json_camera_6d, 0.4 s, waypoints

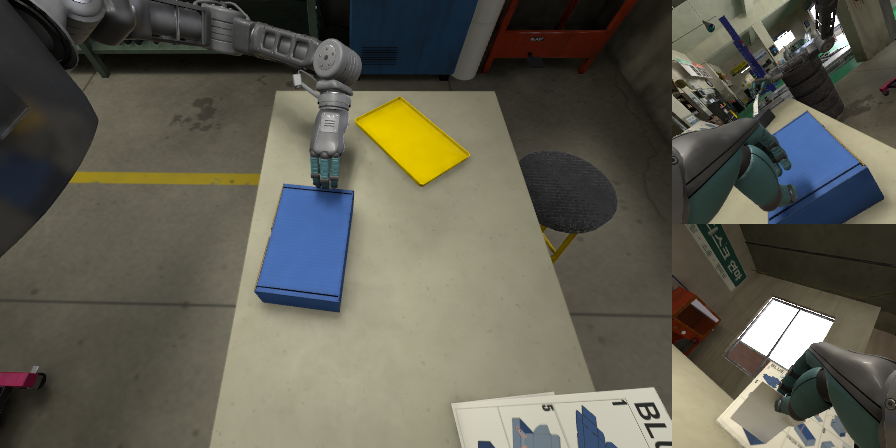R -38 394 332, 73 -1 69, 52 -64 -57, 0, tips 15 43 124, 21 54 125, 4 54 125, -12 49 121. L -29 -100 676, -2 70 71, 13 -70 70, 20, tips 15 -29 124, 21 -64 125, 4 -64 125, -12 -65 122. Base. Camera 667, -2 -50 -87
{"right": {"position": [-0.038, 0.394, 0.332], "rotation": [-0.446, -0.770, 0.457, 0.521, -0.638, -0.566], "gripper": 0.000, "thumb": [0.015, 0.043, 0.124], "index": [0.021, 0.054, 0.125], "middle": [0.004, 0.054, 0.125], "ring": [-0.012, 0.049, 0.121]}, "left": {"position": [-0.029, -0.100, 0.676], "rotation": [-0.992, -0.104, 0.075, 0.126, -0.702, 0.701], "gripper": 0.020, "thumb": [0.015, -0.029, 0.124], "index": [0.021, -0.064, 0.125], "middle": [0.004, -0.064, 0.125], "ring": [-0.012, -0.065, 0.122]}, "base": [0.000, 0.000, 0.000]}

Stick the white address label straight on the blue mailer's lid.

{"right": {"position": [-0.048, 0.268, 0.393], "rotation": [-0.297, -0.827, 0.478, 0.567, -0.555, -0.608], "gripper": 0.000, "thumb": [0.016, 0.056, 0.119], "index": [0.020, 0.047, 0.123], "middle": [0.005, 0.048, 0.123], "ring": [-0.012, 0.049, 0.121]}, "left": {"position": [-0.029, -0.099, 0.676], "rotation": [-0.993, -0.094, 0.069, 0.116, -0.704, 0.701], "gripper": 0.020, "thumb": [0.015, -0.029, 0.124], "index": [0.021, -0.065, 0.125], "middle": [0.004, -0.064, 0.125], "ring": [-0.013, -0.065, 0.122]}, "base": [0.000, 0.000, 0.000]}
